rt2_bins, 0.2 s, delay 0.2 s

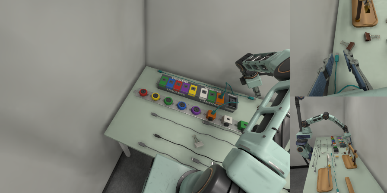R 691 -280 93, 17 -65 -74, -97 -26 0, 35. Base. Camera -13 163 725, 53 22 -82, 38 -92 0

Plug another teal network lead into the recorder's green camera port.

0 130 127 124 127 127 129 190 128 128 128
